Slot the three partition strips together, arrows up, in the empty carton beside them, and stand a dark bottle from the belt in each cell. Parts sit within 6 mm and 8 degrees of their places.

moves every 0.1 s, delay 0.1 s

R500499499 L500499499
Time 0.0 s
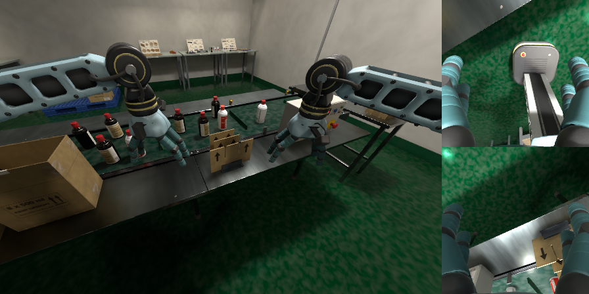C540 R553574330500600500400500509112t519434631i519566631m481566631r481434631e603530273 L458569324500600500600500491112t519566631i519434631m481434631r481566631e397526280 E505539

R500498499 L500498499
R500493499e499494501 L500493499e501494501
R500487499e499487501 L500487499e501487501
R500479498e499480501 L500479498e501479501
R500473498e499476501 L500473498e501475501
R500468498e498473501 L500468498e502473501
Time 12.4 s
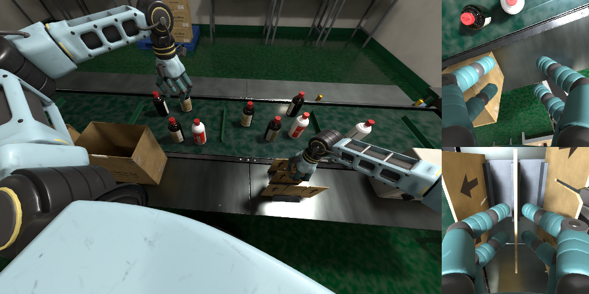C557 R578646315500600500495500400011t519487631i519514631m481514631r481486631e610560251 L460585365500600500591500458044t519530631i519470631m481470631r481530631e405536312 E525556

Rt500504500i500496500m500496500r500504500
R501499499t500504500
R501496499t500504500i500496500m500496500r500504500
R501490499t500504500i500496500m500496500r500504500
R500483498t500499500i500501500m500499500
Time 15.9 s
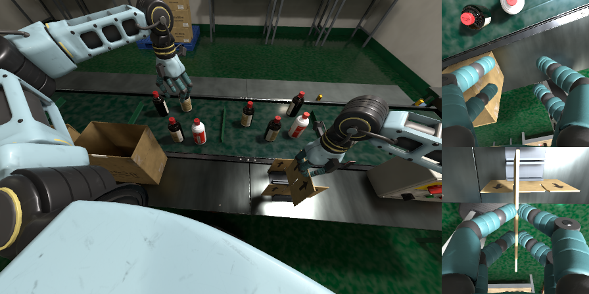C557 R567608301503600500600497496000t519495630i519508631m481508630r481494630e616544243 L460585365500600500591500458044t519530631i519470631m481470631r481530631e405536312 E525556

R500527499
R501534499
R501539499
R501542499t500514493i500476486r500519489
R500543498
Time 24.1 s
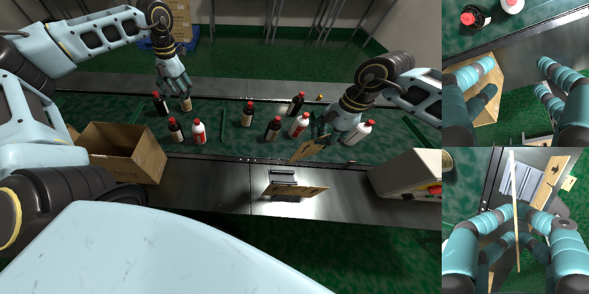C557 R582596320500600500545500411000t519494630i519507631m481509629r481495630e613542247 L460585364500600500591500458044t519530631i519470631m481470631r481530631e405536311 E525556

R511500458499441500500
R511502459499442500500
R510506464499449500500
R508512470499457499500
R505519479499470500500
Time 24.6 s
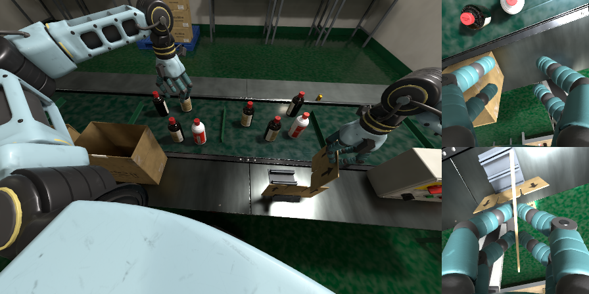C557 R586596305501600500594499467000t519494630i519507631m481509629r481495630e619544235 L460585365500600500591500458044t519530631i519470631m481470631r481530631e405536312 E525556

R503522487499482500500
R501519493499492500500e501503497
R501514497
R500508498500499500500
hold
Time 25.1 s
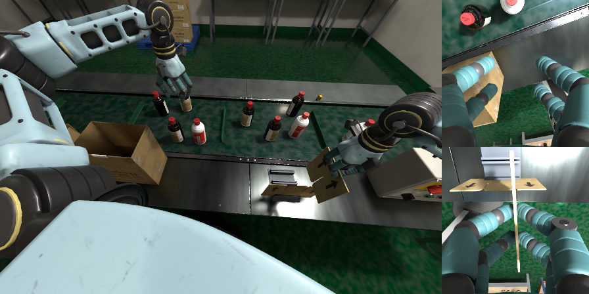C557 R587604299502600499600498495000t519494630i519507631m481509629r481495630e621546231 L460585365500600500591500458044t519530631i519470631m481470631r481530631e405536312 E525556

hold
hold
R500502499500501500500
R500506499
R500512499499502500500
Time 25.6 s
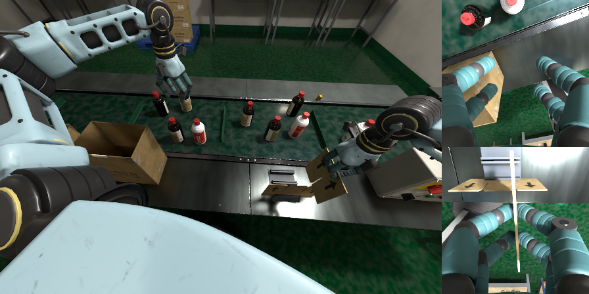C557 R587606299502600499600498495000t519494630i519507631m481509629r481495630e621547231 L460585365500600500591500458044t519530631i519470631m481470631r481530631e405536312 E525556

R500517499499503500500
R500525499
R500532499500502500500
R500539499
R500544499
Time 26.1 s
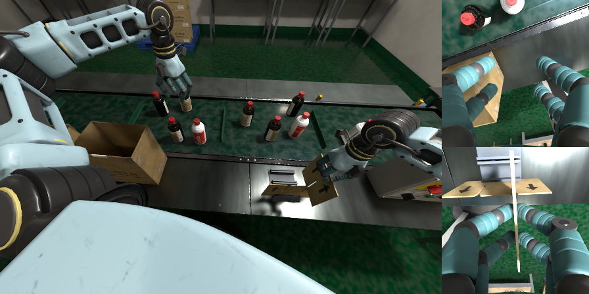C557 R587617299501600498600498491000t519494630i519507631m481509629r481495630e620551232 L460585365500600500591500458044t519530631i519470631m481470631r481530631e405536312 E525556

R500545499
R500543498
R500536498
R500528498
R500518499
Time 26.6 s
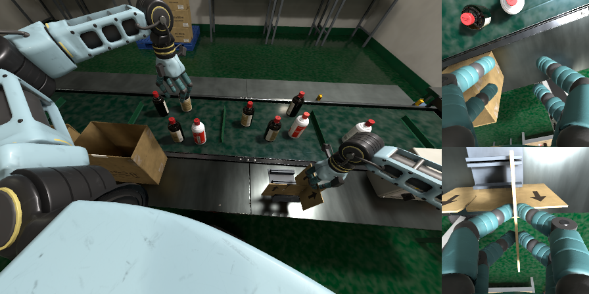C557 R587635299501600498600498491000t519494630i519507631m481509629r481495630e619558234 L460585365500600500591500458044t519530631i519470631m481470631r481530631e405536312 E525556

R500511499
hold
Rt500512494m500482490r500523486
hold
hold
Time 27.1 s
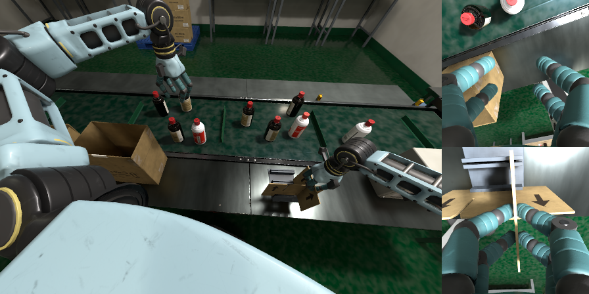C557 R587638299501600498600498491000t519493630i519507631m481509629r481495630e619559235 L460585365500600500591500458044t519530631i519470631m481470631r481530631e405536312 E525556

Rt500506497i500487494m500490496r500512494
Rt500501500i500501500m500499500r500499500
Rt500498500i500502500m500502500r500498500
Rt500496500i500504500m500504500r500496500
Rt500489500i500512499m500511500r500487500
Rt500482501i500519499m500519501r500479500
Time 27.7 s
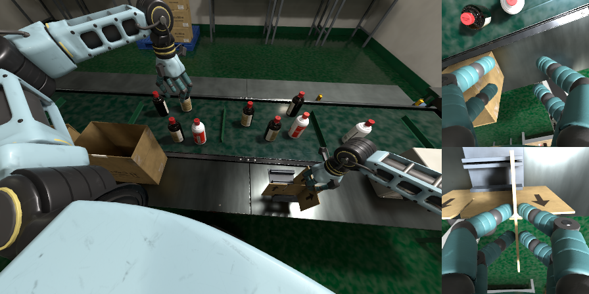C557 R587638299501600498600498491007t519488630i519512631m481513630r481490631e619559234 L460585365500600500591500458044t519530631i519470631m481470631r481530631e405536312 E525556

Rt500486501i500515500m500514501r500483500
Rm500507501r500490500
Ri500503500r500497500
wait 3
R500498499
R500494499500501500500
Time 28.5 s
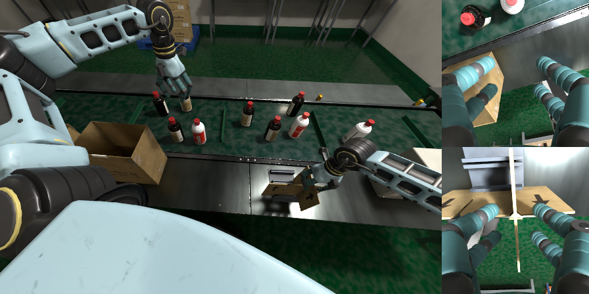C557 R587638299501600498600498491036t519474631i519526631m481526631r481474631e619559234 L460585365500600500591500458044t519530631i519470631m481470631r481530631e405536312 E525556

R499488499500503500500
R498483499500508500500
R497481499500516500500
R494483499501526500500e500491502
R492487499501535501500e500495501
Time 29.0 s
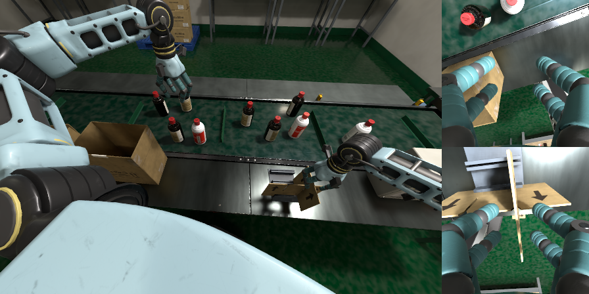C557 R587633299501600498598498483036t519474631i519526631m481526631r481474631e619557234 L460585365500600500591500458044t519530631i519470631m481470631r481530631e405536312 E525556

R490493499501544501500e499498503
R489497499500549500500
R488499499500551500500
R488499500500552500500
R488500500501552500500
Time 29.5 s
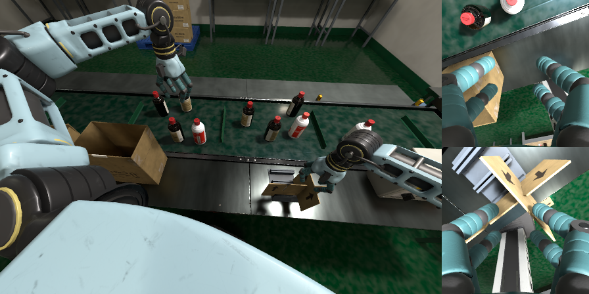C557 R582630299500600499563499422036t519474631i519526631m481526631r481474631e619557235 L460585365500600500591500458044t519530631i519470631m481470631r481530631e405536312 E525556

R489500500501549500500
R490501499501543500500
R493501499500533500500
R495502499500523500500
R497501499500514500500
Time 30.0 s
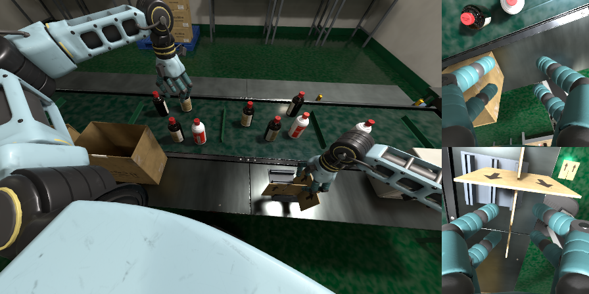C557 R578630300500600500503500400036t519474631i519526631m481526631r481474631e618559236 L460585365500600500591500458044t519530631i519470631m481470631r481530631e405536312 E525556

hold
hold
hold
hold
R500495499t500502499i500496499m500496499r500503499 L504500496500496500500t500512500i500488501m500488501r500512500
R500489499t500508498i500488497m500488497r500511497 L508501494500490500500t500524500i500476501m500476501r500524500
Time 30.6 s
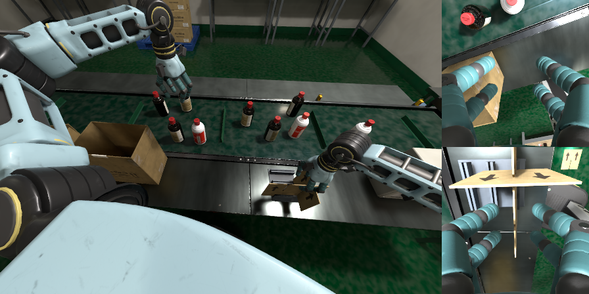C557 R577630300500600500494500400036t519474631i519526631m481526631r481474631e618559237 L460585365500600500591500458044t519530631i519470631m481470631r481530631e405536312 E525556

R500479499t500503499i500495499m500495499r500504499 L516503489500481500500t500533499i500466500m500466500r500534499
R501469498t500508498i500488497m500488497r500512497 L524505484500472500500t500524499r500527499
R503458497501497500500t500497502i500504502m500504502r500496502e504481494 L532507478500462500500t500514499
R507453494503492500500 L539509473500454500500r500507499
R515452489506483500500t500496502i500507502m500507502 L543510470500449500500
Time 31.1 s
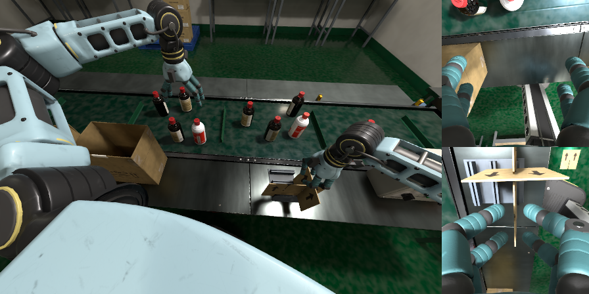C557 R577620300500600501495501400019t519481630i519516629m481516629r481483629e619555235 L468587360500600500599500488111t519564631i519437631m481437631r481563631e407535313 E525556

R523455483509474501500 L545511469500446500500e523489512
R534461475513463503500r500499500 L546510469500445499500e526488512
R542466470515454505500 L546510469500445499500e529487512
R547470467516449508500 L546510469500445499500
R547472468516448510500 L546510469500445500500
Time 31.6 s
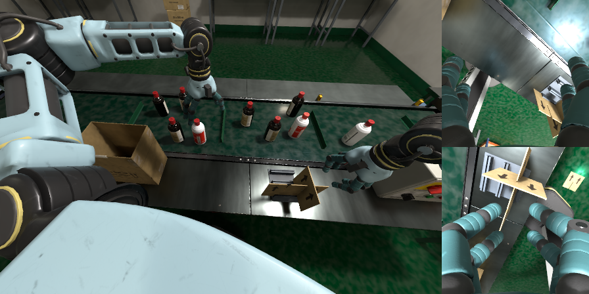C557 R590601291491598516543519412030t519477632i519523631m481523631r481477631e624549207 L489592346500600500572500569112t519566631i519435631m481434631r481566631e419530319 E525556

R543476472514453511500 L545511470500445500500
R537480477511459511500 L545511471500445499500
R527485483507470509500 L544511471500446499500e542489507
R517490489504479506500 L542511472500447499500e543488504
R508494493502489503500 L537510474500453499500e540490502
